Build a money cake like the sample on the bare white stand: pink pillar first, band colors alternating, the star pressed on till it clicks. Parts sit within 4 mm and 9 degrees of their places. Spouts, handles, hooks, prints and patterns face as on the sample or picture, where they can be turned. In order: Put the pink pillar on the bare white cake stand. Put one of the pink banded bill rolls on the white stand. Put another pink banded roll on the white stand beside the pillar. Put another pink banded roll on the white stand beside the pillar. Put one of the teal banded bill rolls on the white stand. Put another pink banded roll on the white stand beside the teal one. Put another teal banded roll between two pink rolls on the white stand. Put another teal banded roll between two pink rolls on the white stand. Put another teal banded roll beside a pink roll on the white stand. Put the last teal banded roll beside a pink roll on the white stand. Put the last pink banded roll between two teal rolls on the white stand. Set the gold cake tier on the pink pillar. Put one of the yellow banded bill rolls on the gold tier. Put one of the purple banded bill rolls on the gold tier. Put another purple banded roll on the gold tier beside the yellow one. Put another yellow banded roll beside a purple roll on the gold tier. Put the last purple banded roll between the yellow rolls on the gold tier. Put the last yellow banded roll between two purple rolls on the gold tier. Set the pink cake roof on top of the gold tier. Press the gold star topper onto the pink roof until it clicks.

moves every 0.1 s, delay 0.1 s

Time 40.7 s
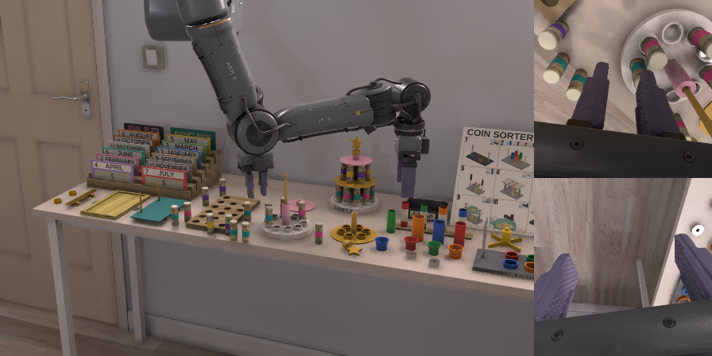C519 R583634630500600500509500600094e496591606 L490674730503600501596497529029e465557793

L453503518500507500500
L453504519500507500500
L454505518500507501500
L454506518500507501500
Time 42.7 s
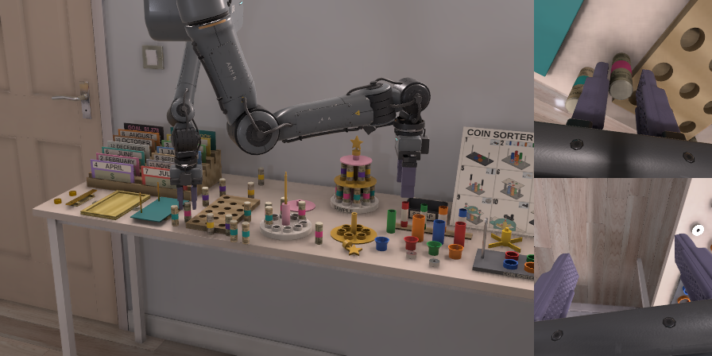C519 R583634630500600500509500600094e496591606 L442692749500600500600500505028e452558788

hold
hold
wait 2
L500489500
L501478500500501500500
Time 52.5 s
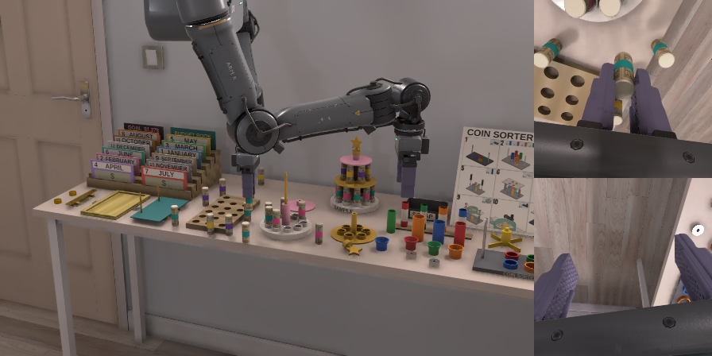C519 R583635630500600500509500600094e496591606 L491671724500600498489498401019e482558794

L513494513499482500500
L514494513499482500500
L514494513500483500500
L513495513500483500500
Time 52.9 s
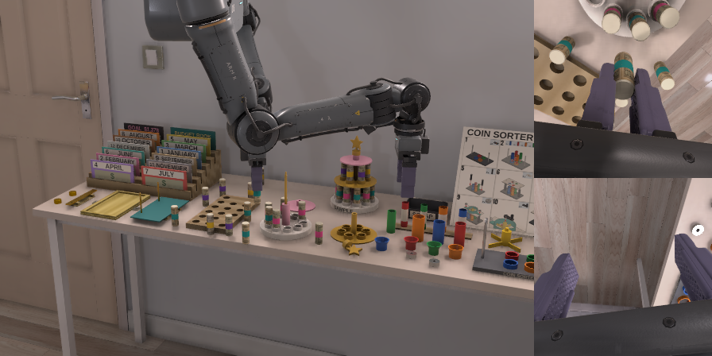C519 R583635630500600500509500600094e496591606 L497669730501600497516497401019e482553797

L513495513499482500500
L514496514499482500500
L514498513500483500500
L513500513500483500500
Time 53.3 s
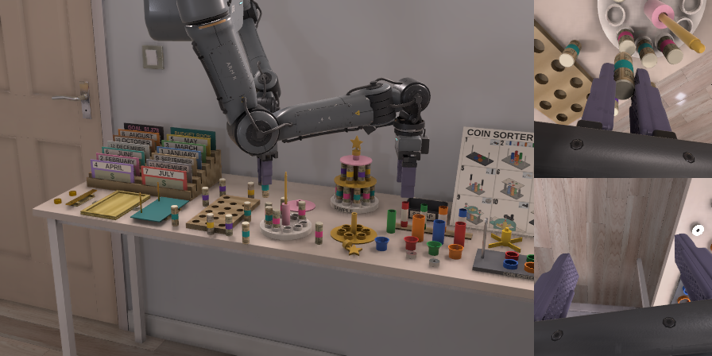C519 R583635630500600500509500600094e496591606 L503667736502600497542496409019e483549799

L512503512500484500500
L509506509500487500500
L505508503499490500500
L502506501500494500500
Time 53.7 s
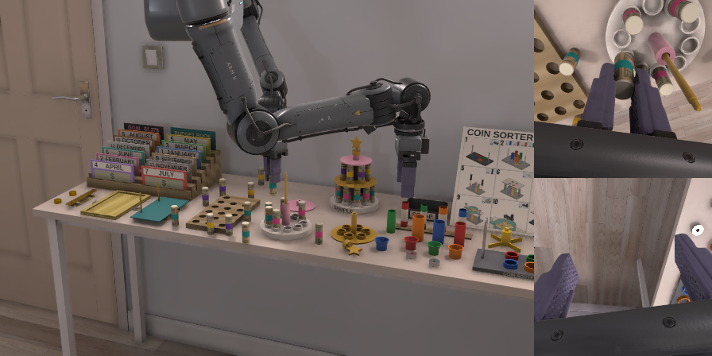C519 R583635630500600500509500600094e496591606 L508669741502600497561496421019e483549799

hold
hold
hold
L500512501
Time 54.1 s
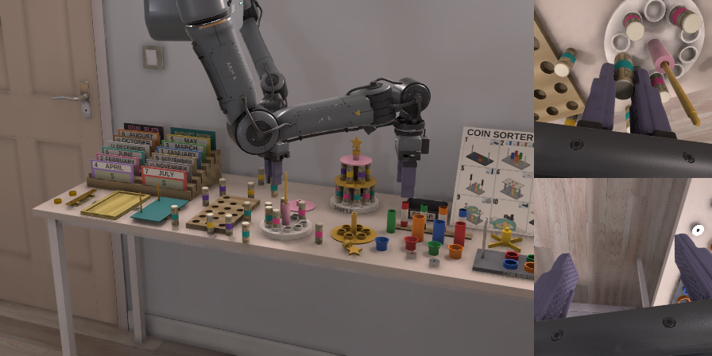C519 R583635630500600500509500600094e496591606 L508670741502600497564496423019e483550799

L500525501
L499531499
L500530500500500499500
L500523500
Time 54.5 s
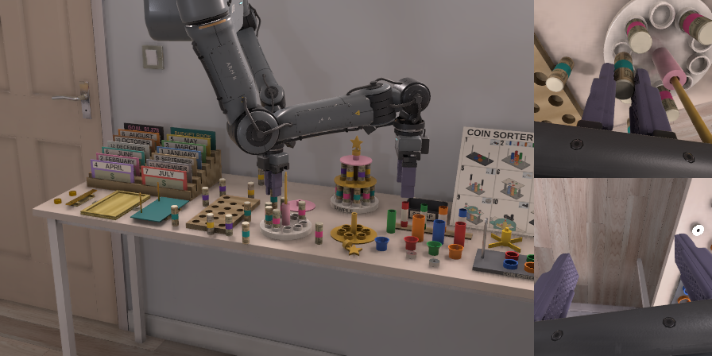C519 R583635630500600500509500600094e496591606 L508682741503600497564496423019e482558794

L500516501
L500509501
L500504500500500500510
L500502500
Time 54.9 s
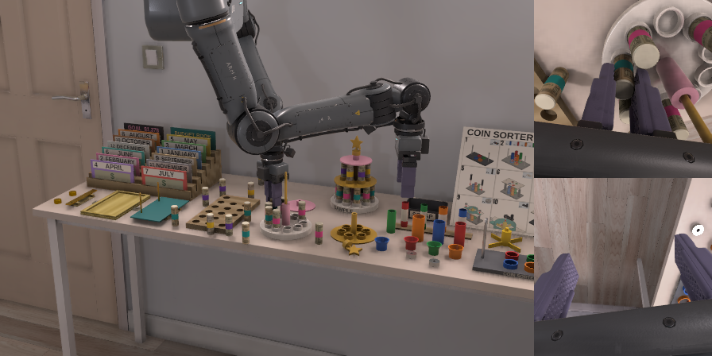C519 R583635630500600500509500600094e496591606 L508687741503600497564496423019e481561792

hold
hold
hold
hold
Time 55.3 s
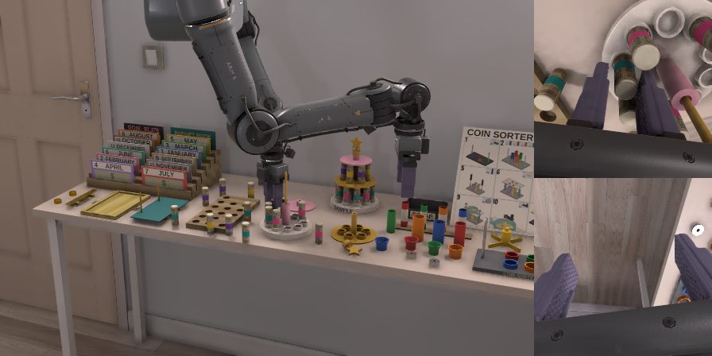C519 R583635630500600500509500600094e496591606 L508687741503600497564496423029e481561792

L500487500
L497476502500499500500
L484478508500496501500
L469486512501492502500
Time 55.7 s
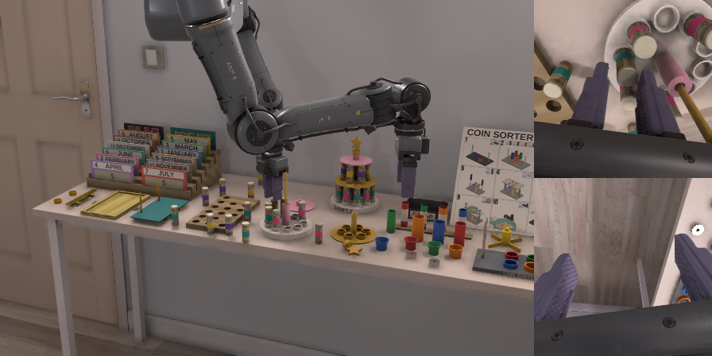C519 R583634630500600500509500600094e496591606 L505680743503600497566496425029e481555796

L462496514502491502500
L463505514501491501500
L473514511501492501500
L484518507501494501500
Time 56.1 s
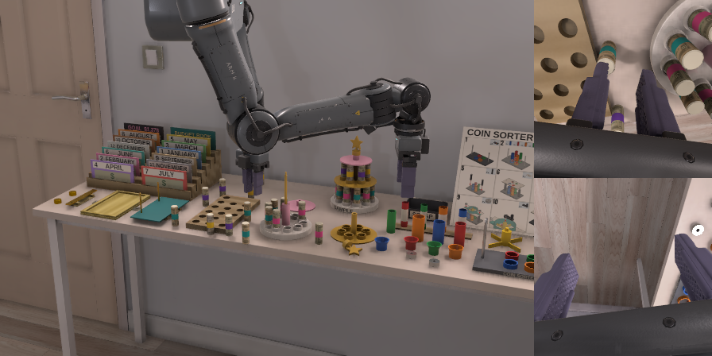C519 R583635630500600500509500600094e496591606 L490681748500600500576499435029e476552798

L493512501
L497504500500499500500
hold
hold
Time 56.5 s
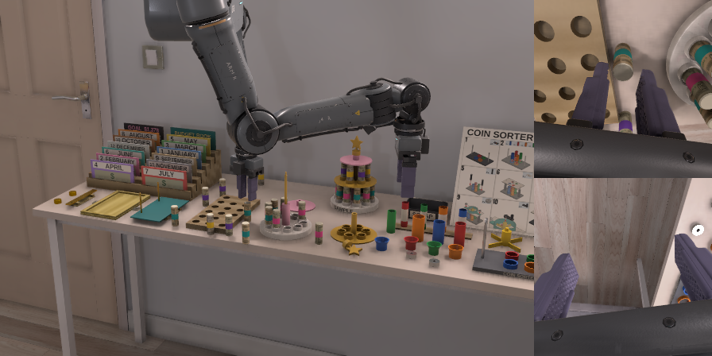C519 R583635630500600500509500600094e496591606 L488684749500600500578500437029e475553796

L501511500
L501521501
L500519500
L500511500500500500488
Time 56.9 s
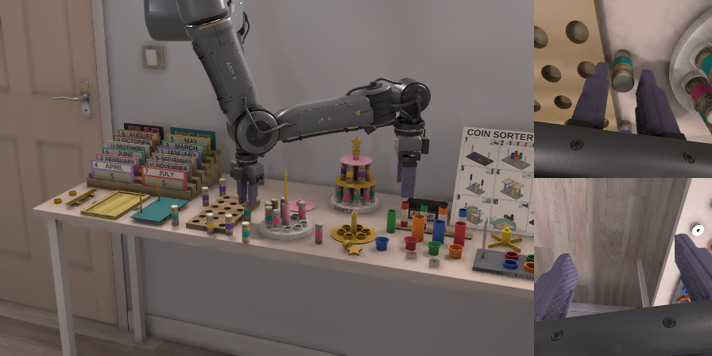C519 R583635630500600500509500600094e496591606 L488691749500600499578500437029e474558793

L500505501
L500502500
L500501500
hold
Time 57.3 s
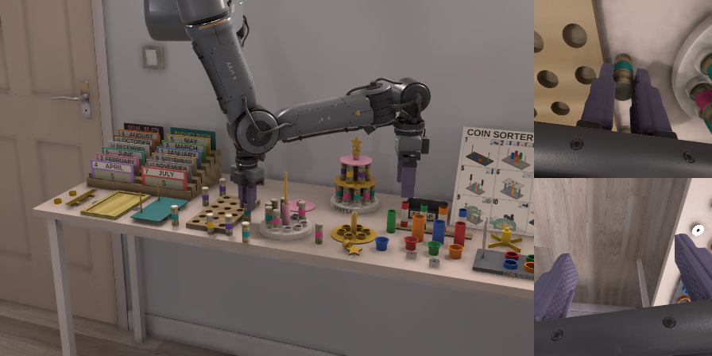C519 R583635630500600500509500600094e496591606 L488692749500600500578500437019e474559793

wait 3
L500489500
L501478500500499500500
L503477500501492500500
L506482498501485500500
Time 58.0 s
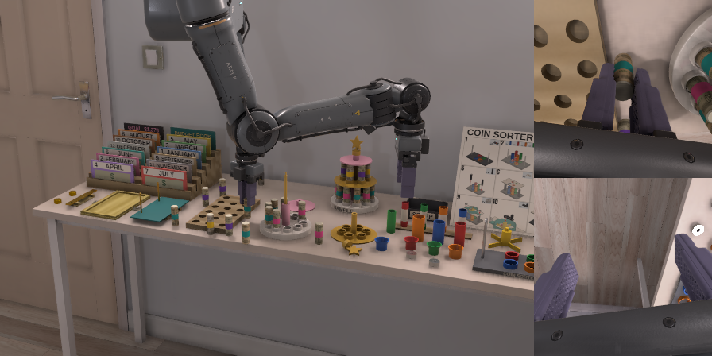C519 R583635630500600500509500600094e496591606 L488686749500600500579500439019e474554796

L508485498500482501500
L510485499500481501500
L511485499500481500500
L511486497500481500500
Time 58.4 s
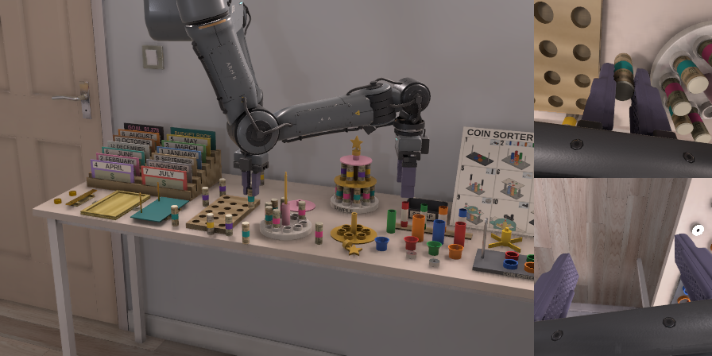C519 R583635630500600500509500600094e496591606 L492679748499600501593501463019e475550798

L511486497500481501500
L512486498500481501500
L513487498500482501500
L513487497500482500500
